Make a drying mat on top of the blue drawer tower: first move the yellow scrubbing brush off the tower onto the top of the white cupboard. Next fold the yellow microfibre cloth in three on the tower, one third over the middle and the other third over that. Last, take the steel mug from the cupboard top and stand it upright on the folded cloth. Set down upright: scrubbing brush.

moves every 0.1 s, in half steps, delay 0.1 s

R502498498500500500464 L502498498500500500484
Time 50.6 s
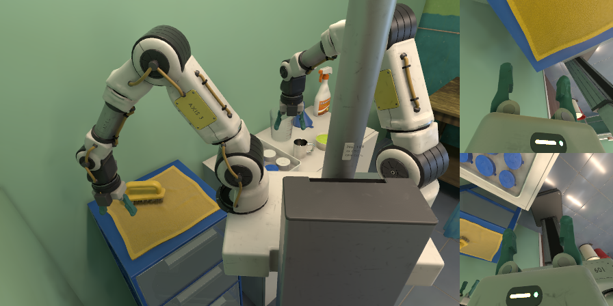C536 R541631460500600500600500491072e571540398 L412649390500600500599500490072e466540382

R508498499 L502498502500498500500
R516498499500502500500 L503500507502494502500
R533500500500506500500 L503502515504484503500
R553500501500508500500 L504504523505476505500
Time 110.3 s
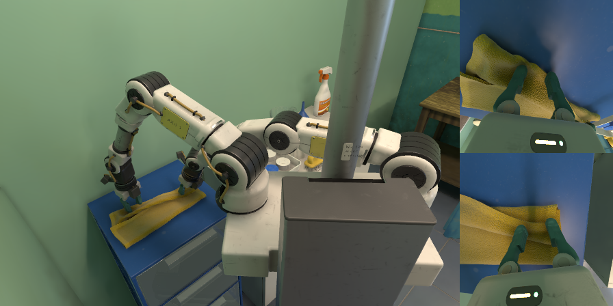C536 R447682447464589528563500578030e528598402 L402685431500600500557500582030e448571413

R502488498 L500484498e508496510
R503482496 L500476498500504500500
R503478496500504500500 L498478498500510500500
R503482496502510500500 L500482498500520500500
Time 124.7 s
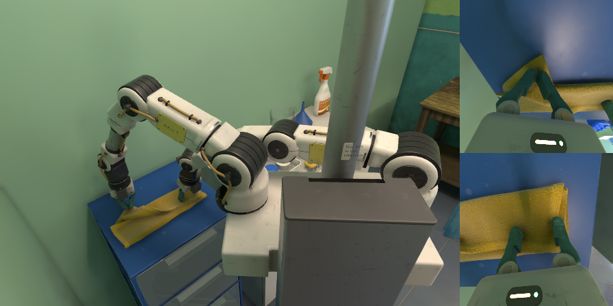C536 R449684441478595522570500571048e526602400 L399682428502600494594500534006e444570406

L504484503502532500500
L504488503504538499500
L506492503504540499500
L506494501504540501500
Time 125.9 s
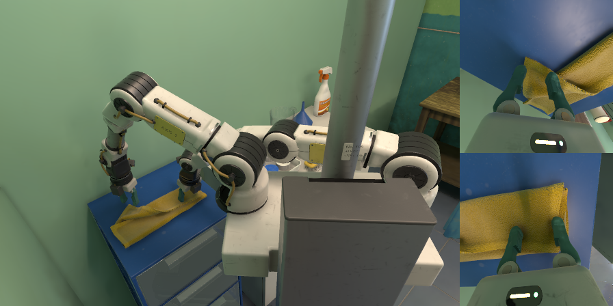C536 R449684441478595522570500571048e526602400 L401680430500600500593500463032e442568400

L502526498500504500500
L502526498
L500520498
hold
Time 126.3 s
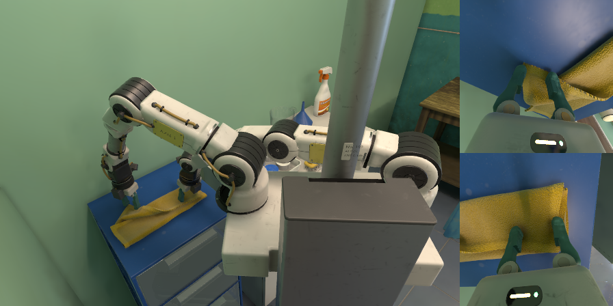C536 R449684441478595522570500571048e526602400 L401685430500600500591500460032e441572401

L502502498
hold
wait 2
L502502498500500500468
hold
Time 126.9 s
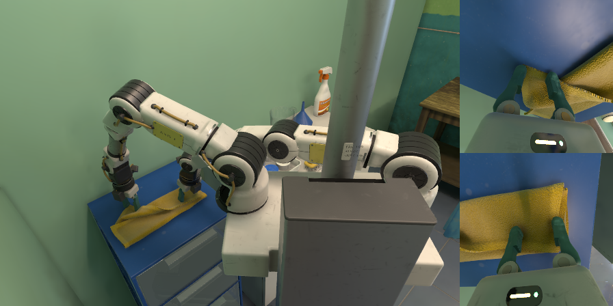C536 R449684441478595522570500571048e526602400 L401685430500600500592500460032e441572401

L502504498
L504504499
hold
hold
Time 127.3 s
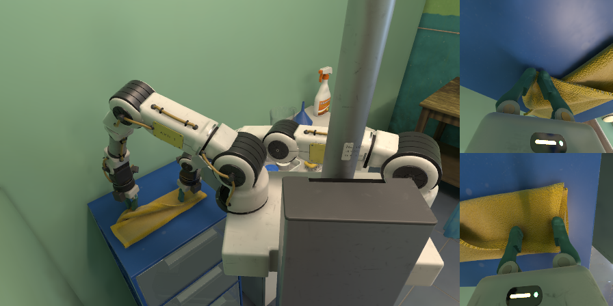C536 R449684441478595522570500571048e526602400 L401686430500600500592500460003e440572401

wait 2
L505490497504496501500
L505480497508494499500
L503468494514488499500
L504460491521482496500
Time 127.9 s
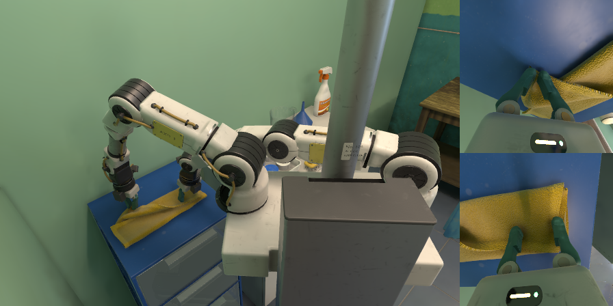C536 R449684441478595522570500571048e526602400 L402684430500600503593501462003e441569398

L507454485527476495500
L509454481531474495500
L511456473531474495500
L512462470531474495500
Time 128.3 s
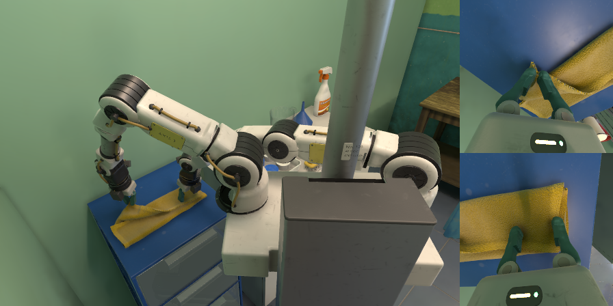C536 R449684441478595522570500571048e526602400 L403675427501598521597504478003e442563384

L512470466532474493500
L513480464532474493500
L513496460531474495500
L515512460531474495500
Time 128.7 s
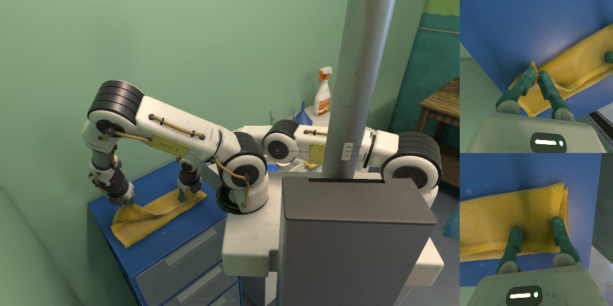C536 R449684440478595522570500571048e526602400 L405670420498591541600503497003e444562365

L518528458527478497500
L516540458521484498500
L514540466e498542455
L512532478504496499500e495524485
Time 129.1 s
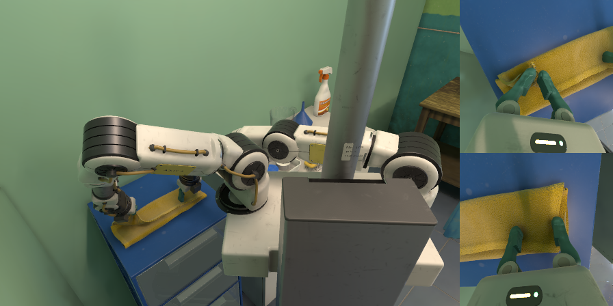C536 R449684440478595522570500571048e526602400 L408677412494583555599500510003e445572348

L506516489
L505506497
R504500499
hold
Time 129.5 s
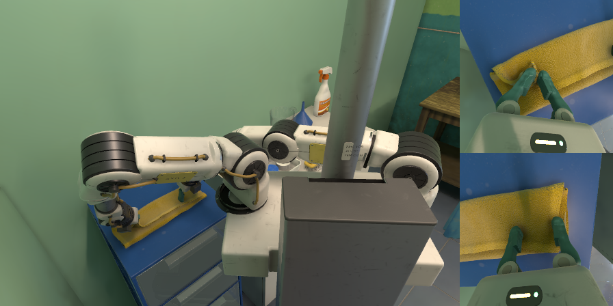C536 R449684440478595522570500571048e526602400 L409680410494583556599500511003e444573348

hold
hold
hold
L502498502
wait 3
